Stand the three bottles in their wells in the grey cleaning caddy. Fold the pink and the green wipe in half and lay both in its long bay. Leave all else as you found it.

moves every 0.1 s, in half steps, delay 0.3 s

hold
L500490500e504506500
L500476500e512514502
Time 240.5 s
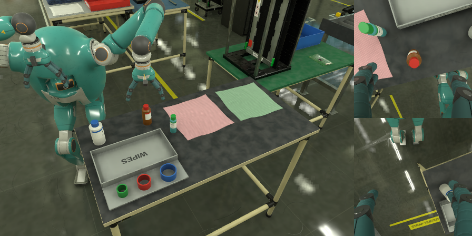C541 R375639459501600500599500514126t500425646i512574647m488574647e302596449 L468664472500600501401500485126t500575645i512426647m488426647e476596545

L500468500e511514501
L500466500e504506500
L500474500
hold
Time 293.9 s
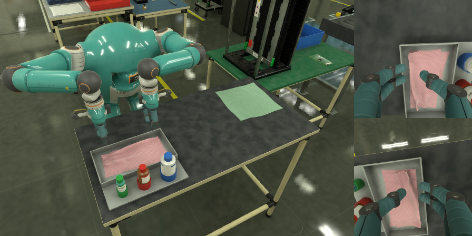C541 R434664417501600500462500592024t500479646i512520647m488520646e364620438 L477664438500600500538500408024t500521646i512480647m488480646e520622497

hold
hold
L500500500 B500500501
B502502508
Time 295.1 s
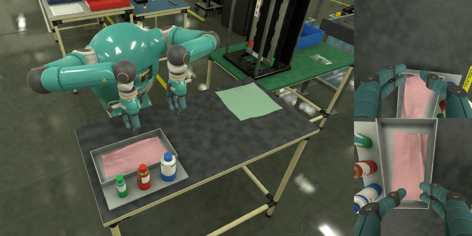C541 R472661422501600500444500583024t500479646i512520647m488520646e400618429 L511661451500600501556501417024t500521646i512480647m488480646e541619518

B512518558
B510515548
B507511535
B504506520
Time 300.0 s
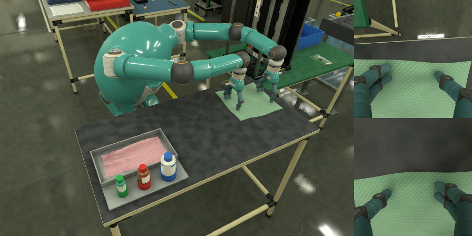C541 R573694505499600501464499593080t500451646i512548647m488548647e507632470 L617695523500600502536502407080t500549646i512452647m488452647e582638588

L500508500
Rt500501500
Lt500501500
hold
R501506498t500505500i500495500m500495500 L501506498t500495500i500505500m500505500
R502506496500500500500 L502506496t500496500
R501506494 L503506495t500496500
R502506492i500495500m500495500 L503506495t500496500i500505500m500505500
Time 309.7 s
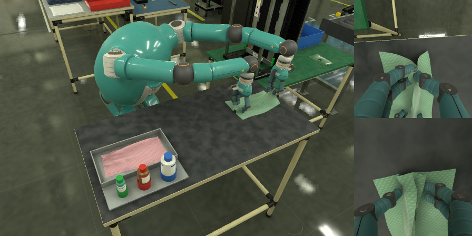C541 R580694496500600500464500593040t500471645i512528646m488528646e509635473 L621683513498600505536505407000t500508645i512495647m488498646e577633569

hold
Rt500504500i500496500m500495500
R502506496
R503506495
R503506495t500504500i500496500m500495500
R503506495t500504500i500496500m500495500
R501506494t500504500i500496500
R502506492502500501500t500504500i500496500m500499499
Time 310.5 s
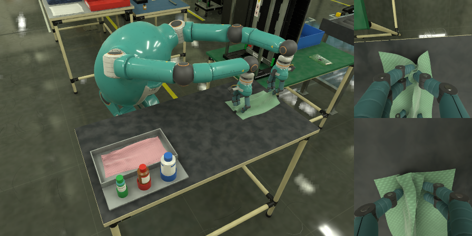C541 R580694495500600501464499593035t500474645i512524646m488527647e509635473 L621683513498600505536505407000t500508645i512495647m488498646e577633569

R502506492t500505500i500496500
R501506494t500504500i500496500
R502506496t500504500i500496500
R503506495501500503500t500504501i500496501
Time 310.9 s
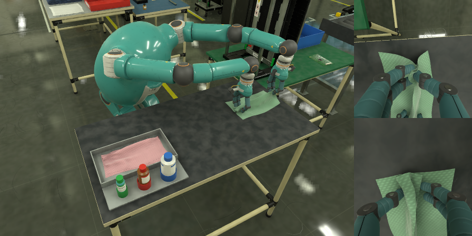C541 R580694494500600502463498593027t500479645i512520646m488526647e509636473 L621683513498600505536505407000t500508645i512495647m488498646e577633569

Ri500496501m500501501
R500506496504500502500t500503501i500495500
R501506494t500505500i500493499
R501508494t500505500i500493499
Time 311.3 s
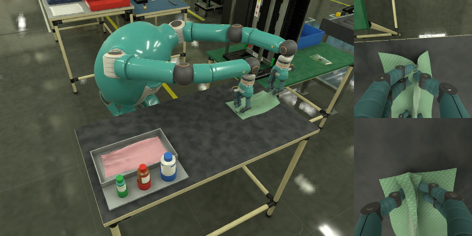C541 R581694493499600502464498593021t500484645i512517647m488526646e509636474 L621683513498600505536505407000t500508645i512495647m488498646e577633569

R500506496t500505500i500494500
Rt500504500i500495500
R500506500t500505500i500495500
Rt500501500i500494500
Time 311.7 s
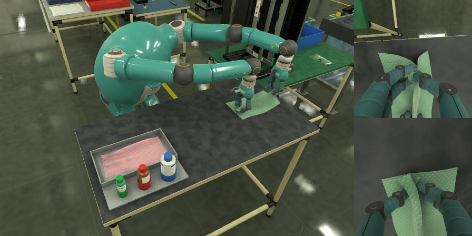C541 R581694492499600503464497593013t500488645i512510647m488527647e509636474 L621683513498600505536505407000t500508645i512495647m488498646e577633569

Rt500499500i500494500
Rt500501499i500498499m500499499
Rt500511496i500493496m500492498
Rt500520491i500487493m500485496
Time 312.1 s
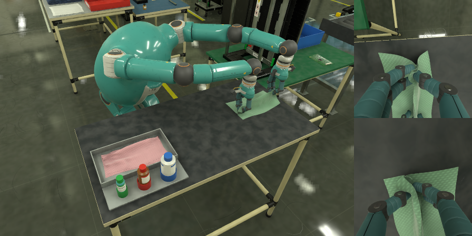C541 R581694491499600503464497593009t500490646i512506648m488527647e509636474 L621683513498600505536505407000t500508645i512495647m488498646e577633569

Rt500524487i500483490m500482494
Ri500482491
Rt500521488i500481491m500492498
hold
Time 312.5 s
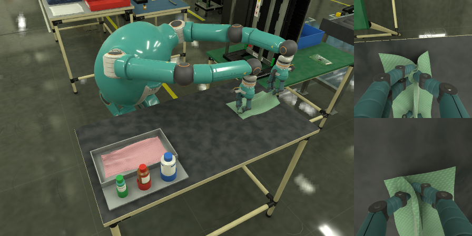C541 R582694491499600503464497593001t500493645i512505647m488517644e509636474 L621683513498600505536505407000t500508645i512495647m488498646e577633569

Rt500521488
Ri500480491
R495496504t500519489i500481491m500498499
R490484511502500501500t500518491i500482493m500499500
R488470514t500517491i500483492m500501500
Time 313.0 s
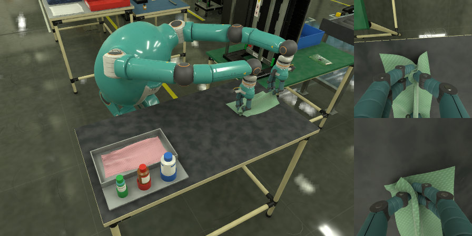C541 R582694491499600503464497593000t500494644i512505646m488510642e509636474 L621683513498600505536505407000t500508645i512495647m488498646e577633569

R487460516t500516492i500483493
R487460516502500501500
R488464514m500499500
R493476510t500515492i500484493m500499500
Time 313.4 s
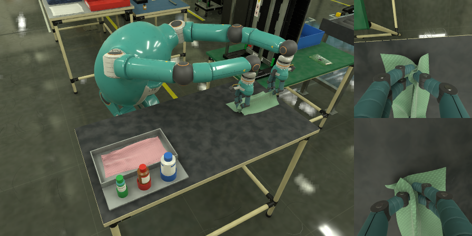C541 R579689494499600504464496593000t500495645i512506647m488511643e508633472 L621683513498600505536505407000t500508645i512495647m488498646e577633569

hold
hold
R498500499
Rm500499500
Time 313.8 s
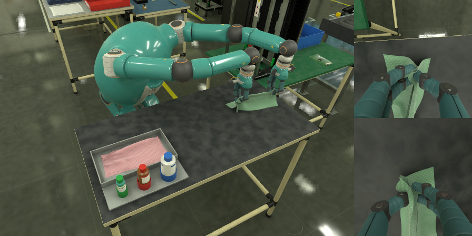C541 R578683496498600504464495593000t500495645i512506647m488512643e508631472 L621683513498600505536505407000t500508645i512495647m488498646e577633569

hold
hold
R498488504496500498500 L500486504496500498500
R498468508491500495500 L497468510491500495500
R494440515483500493500e495452513 L493442517483500493500
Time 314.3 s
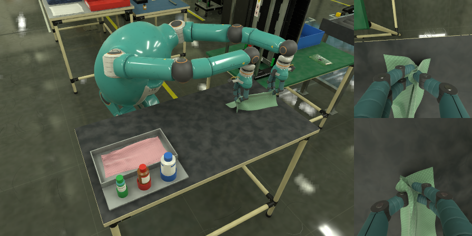C541 R577683496498600504464495593000t500495645i512506647m488512644e508631472 L621683513498600505536505407000t500508645i512495647m488498646e577633569

R491422522478500491500e494440520 L491420522478500491500
R489410526474500489500e492432528 L490408527473500490500
R490412524473500490500 L490410527473500490500
R491424520477500492500 L491422520478500491500
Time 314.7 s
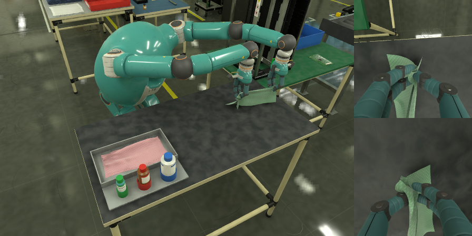C541 R577674498502600496464505593000t500495645i512506647m488512644e507622474 L620674515502600496536496407000t500508645i512495647m488498646e580628582

R493446514485500494500 L494444515483500493500
R496470507491500495500 L496468507490500497500
hold
L502498501
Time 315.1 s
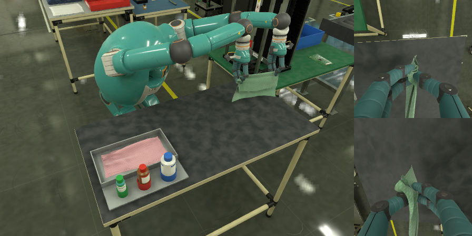C541 R575657503509597478465524591000t500495645i512506647m488512644e505611480 L619656519509597479535477409000t500508645i512495647m488498646e580623595

hold
R500500500
L500500500
hold
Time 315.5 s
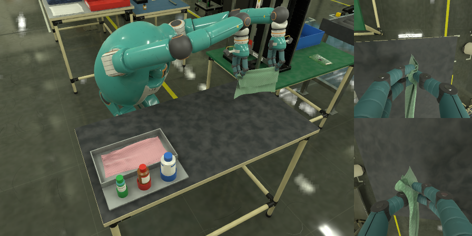C541 R575654503510596475465526590000t500495645i512506647m488512644e505610481 L618654520510597476535474410000t500508645i512495647m488498646e580623597

hold
hold
hold
hold
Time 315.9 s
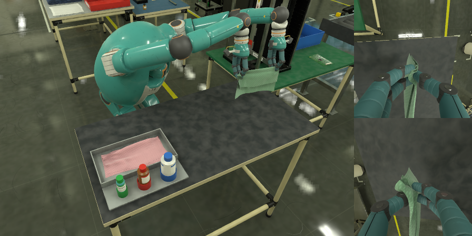C541 R575654503510596476465526590000t500495645i512506647m488512644e505610481 L618654520510597476535474410000t500508645i512495647m488498646e580623597

hold
hold
hold
hold
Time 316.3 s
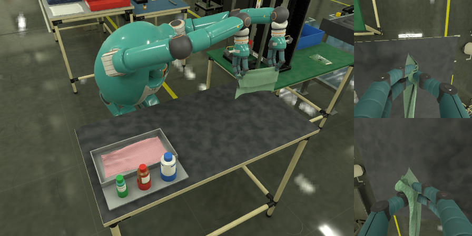C541 R575654503510596476465526590000t500495645i512506647m488512644e505610481 L618654520510597476535474410000t500508645i512495647m488498646e580623597

hold
hold
B500500494
B500500481
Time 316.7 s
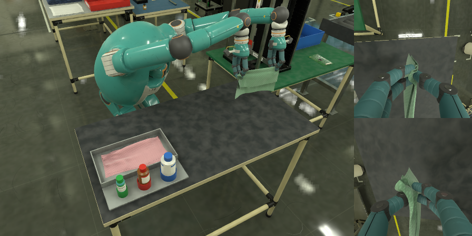C541 R575654503510596476465526590000t500495645i512506647m488512644e505610481 L618654520510597476535474410000t500508645i512495647m488498646e580623596

B500500464
B500500449
B500500439
B500500433
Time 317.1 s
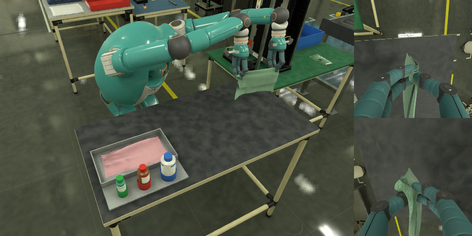C541 R573654499509596475468526591000t500495645i512506647m488512644e501610478 L617654514509597476532474409000t500508645i512495647m488498646e582623589

B500500432
B500500435
B500500444
B500500457
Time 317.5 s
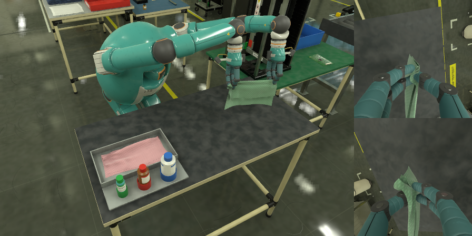C541 R558654477504596474486526595000t500495645i512506647m488512644e483610469 L605654484504597475514474404000t500508645i512495647m488497646e584623563

B500500473
hold
hold
B500500500
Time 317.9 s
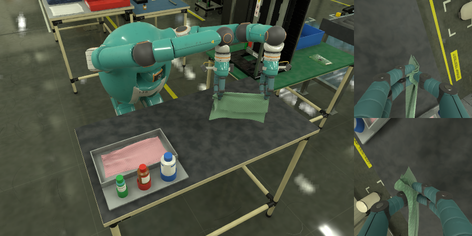C541 R543654461501597474500526597000t500495645i512506647m488512644e470610465 L590654460500597475499475403000t500508645i512495647m488497646e583623544

hold
R494500494 L493500496
R477500483500496500500 L476500490500496500500
R455500469498494499500 L455500478498494499500
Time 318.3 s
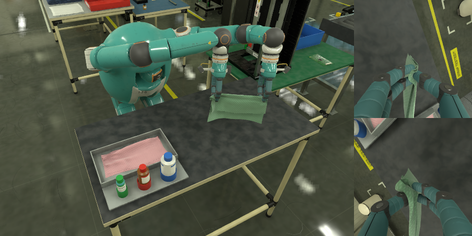C541 R543654460500596474501526596000t500495645i512506647m488512644e470610466 L589654459500597474498474403000t500508645i512495647m488497646e583623544

R430500449498490499500 L427500466498490499500
R409500436498488499500e402492423 L408498456496488498500
R398500428496486498500e390492426 L396498452496486500500
R396498427496484500500e387498436 L394500453496484500500
